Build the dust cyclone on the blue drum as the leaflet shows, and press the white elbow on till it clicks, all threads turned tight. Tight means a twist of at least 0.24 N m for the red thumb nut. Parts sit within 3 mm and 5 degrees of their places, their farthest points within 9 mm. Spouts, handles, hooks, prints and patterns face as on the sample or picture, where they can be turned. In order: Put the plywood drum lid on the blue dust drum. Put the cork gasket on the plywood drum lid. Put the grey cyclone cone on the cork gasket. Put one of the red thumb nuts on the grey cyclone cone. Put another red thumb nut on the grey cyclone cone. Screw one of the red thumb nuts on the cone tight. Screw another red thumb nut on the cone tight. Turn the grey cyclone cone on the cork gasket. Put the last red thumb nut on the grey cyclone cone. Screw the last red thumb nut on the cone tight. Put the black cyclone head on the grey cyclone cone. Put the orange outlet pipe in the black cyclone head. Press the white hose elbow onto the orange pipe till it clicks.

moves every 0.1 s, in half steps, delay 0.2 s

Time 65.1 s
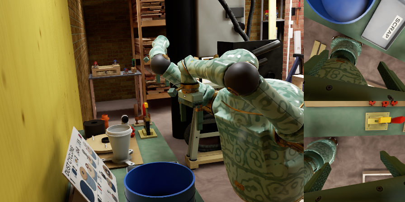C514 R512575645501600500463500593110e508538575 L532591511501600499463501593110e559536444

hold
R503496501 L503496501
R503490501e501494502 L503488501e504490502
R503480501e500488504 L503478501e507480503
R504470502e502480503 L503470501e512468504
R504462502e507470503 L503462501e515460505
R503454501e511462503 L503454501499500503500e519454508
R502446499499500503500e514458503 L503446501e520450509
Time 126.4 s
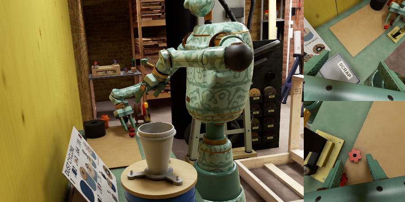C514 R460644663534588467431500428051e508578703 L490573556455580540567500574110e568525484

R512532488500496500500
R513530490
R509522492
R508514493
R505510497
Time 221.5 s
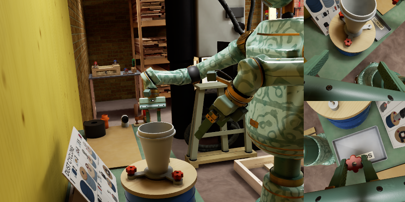C514 R498602536501594466400500496032e550558604 L539573443456580541568500573110e615522370

B490536500
B491533500
B492530500
B493527500
B494523500
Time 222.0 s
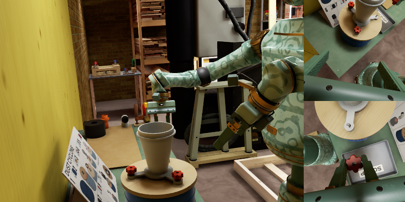C514 R506602519501594466400500496032e558558587 L547573425456580541568500573110e623522352

B494519500
B495515501
B497511500
B498507500
hold
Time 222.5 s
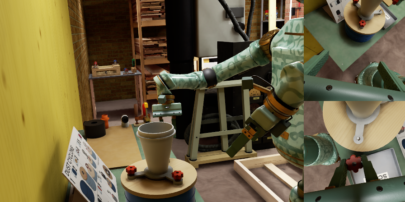C514 R511602510501594466400500496032e562558578 L551573416456580541568500573110e627522344

hold
hold
R500500496500504500500 L493504509500502500460
R497502488500510500500 L486512515500504500460
R491504477500518500500 L471524529499510498460
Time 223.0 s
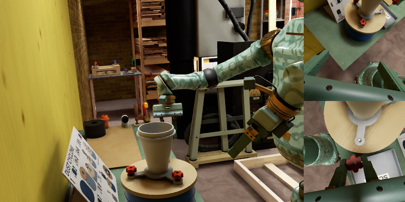C514 R511602509501594466400500497032e563558577 L551573416456580541568500573110e627522343

R486506469500526500500 L459532544497514499472
R484508461500532500500 L446542558496516498500
R485510460500536500500 L439548565496518498500
R488512465500532500500 L436550569496520498500
R491512473500526500500 L438552568497522499500
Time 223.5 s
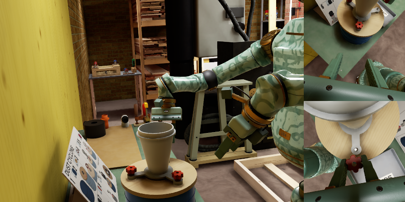C514 R507604501493594467402500522032e561560571 L539583428464582545577500564051e606525350

R494512483500518500500 L438552568497520499500
R498508492500510500500 L438552568497520499500
L441552566496520498500
R500500500 L445552561497518499500
L455546550496516500500
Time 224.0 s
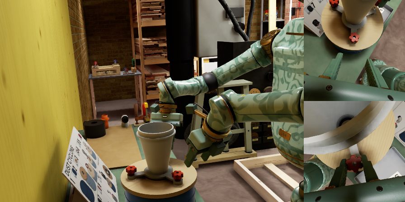C514 R506607496488594468407500536032e560561568 L523597446474584548588499548051e584533367

L468538540497512502500e465520554
L479526527498508501500
L489516516
L496506505500502500500
hold
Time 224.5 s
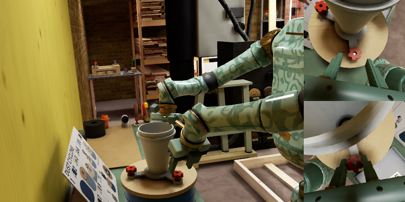C514 R506607496488594468406500535032e560561568 L515606455480585549592500539051e576539380

L500500500
hold
R501500502 L501500502
R500504500 L502506503
R502510499 L501514509
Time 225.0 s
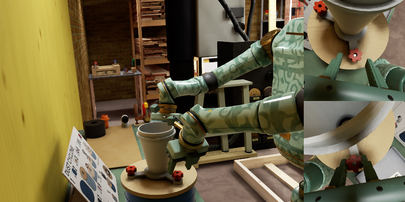C514 R506607496488594468406500535032e560561568 L515607455480585549592500539051e576539380

R502514499501500502500 L499522514500502500500
R501514502 L497526518
R501514502 L495524515498502501500
R500514500 L497520511
R502512499 L498512508
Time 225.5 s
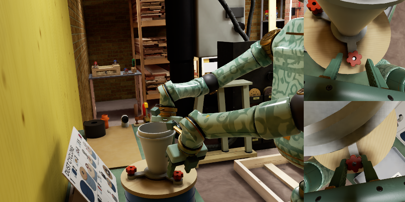C514 R506610497488594469406499535032e561563568 L514612459480585549593500537051e574543384

R502512499 L499506505
L499502503
hold
R501500502
hold
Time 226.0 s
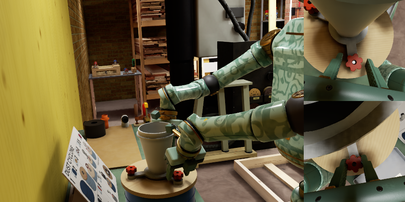C514 R506613496488594469406499535032e561564567 L514614460480585549593500537051e574544386

hold
hold
R501500502502500499514 L500500500500500500475
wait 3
R502498499492504502500 L501504502
R501498502479508508500 L501510502500500500494
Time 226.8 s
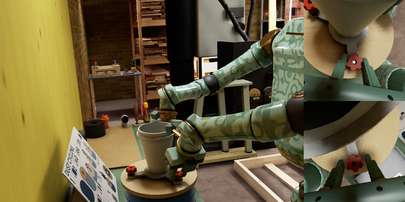C514 R506613496488594469406500535046e561564567 L514614460480585549593500537032e574544386

R501498506467512515500 L500518504
R502498508459514520500 L500526504
R502500508455516522500 L500528504
R500502507453516523500
R498504508455516522500
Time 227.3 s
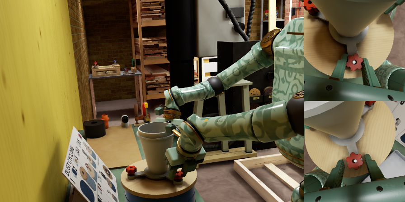C514 R507612497474582449410499544046e573570578 L514614460480585549593501537031e574545386

R498504508461514521500
R499504505474510515500
hold
R497500499497502502500
hold
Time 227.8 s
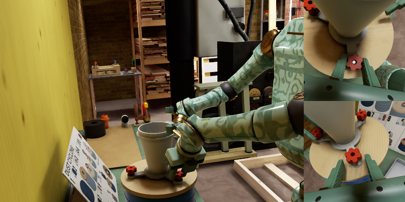C514 R507613499455556430416500554046e586577584 L514614460480584550593501537031e574545386

hold
R492502502500500500495
R487502501
R480502486
R474502469
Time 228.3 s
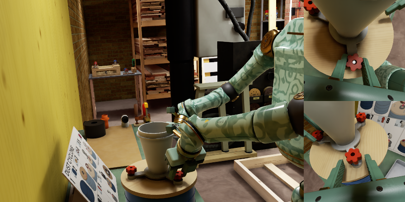C514 R507612499455555430416500554041e586577583 L514614460480584550593501537031e574545386

R471502459
R474502460
R491502470
R511500484
R523502507
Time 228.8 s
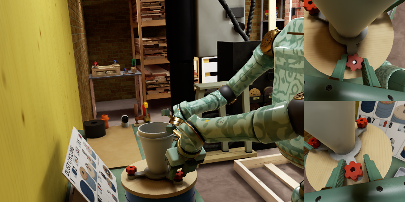C514 R501613490455555430416500554041e581579575 L514614460479584550593501537031e574545386

R528502527
R535502539
R533502539
R510502529e514492524
R489502516e499496505
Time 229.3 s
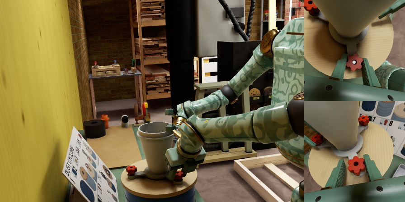C514 R507613495454555431416499555042e587578582 L514614460480584550593500536031e574545385

R472502496e484502484
R469500472 L500528504
R467500461
R469502460
R491502470
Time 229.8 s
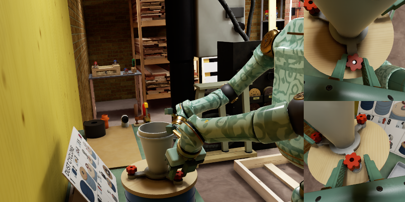C514 R504613494455556430416500554041e583579578 L514614460480584550593501537031e574545386

R511502484
R523502507
R528502527
R534502538
R528502539
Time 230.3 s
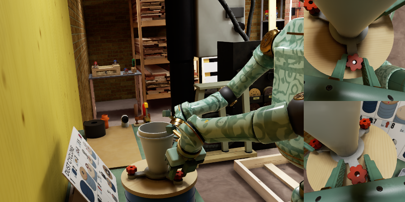C514 R504613491454556431416499555041e584579578 L514614460480584550593501537031e574545385

R510502529
R489502516
R475502494
R472502473
R467502461
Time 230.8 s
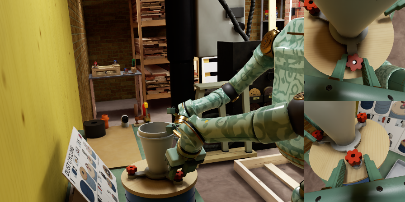C514 R507613498455555430416500554041e586577582 L514614460480584550593501537031e574545386

R472502461
R489502469
R509502483 L500528504
R524502509
R527502530
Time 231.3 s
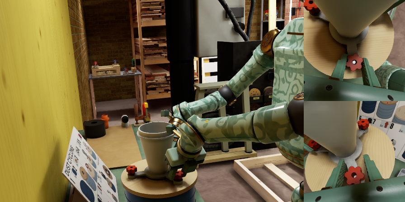C514 R502613489455556430416500554041e582580575 L514614460480584550593501537031e574545386

R532502537
R530502538
R509502530
R490502518
R474502495
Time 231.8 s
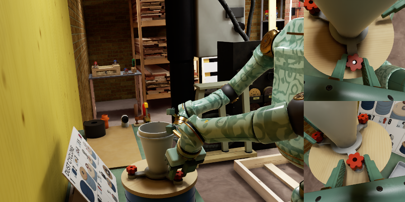C514 R508613497454555431416499555041e587577583 L514614460480584550593500537031e574545386

R469502472
R467500461
R467502461
R489502469
R509502483
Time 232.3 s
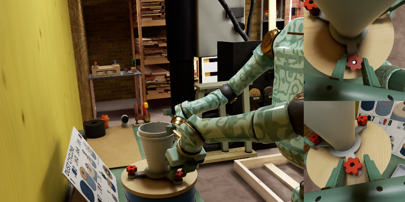C514 R503613492455556430416500554041e581578576 L514614460480584550593501537031e574545386

R523502507
R528502527
R532502537
R530502538
R509502530e515492521
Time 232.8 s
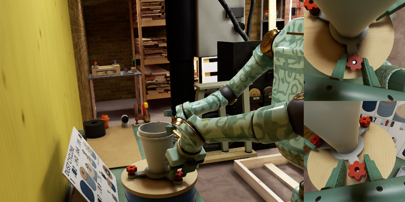C514 R505613493454556431416499555042e585578580 L514614460480584550593501537031e574545385

R489502516e499496505
R474502495e484502484
R470504474
R467502461
R470502462
